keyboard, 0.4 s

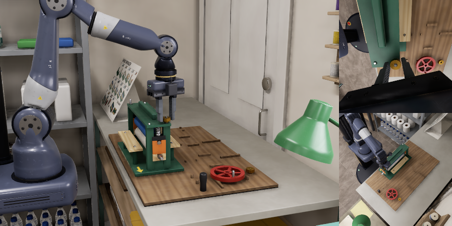R -14 336 1274, 0 100 0, 86 0 51, 33. Base. Camera 1415, 0 25 97, 100 1 0

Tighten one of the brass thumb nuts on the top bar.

> q31
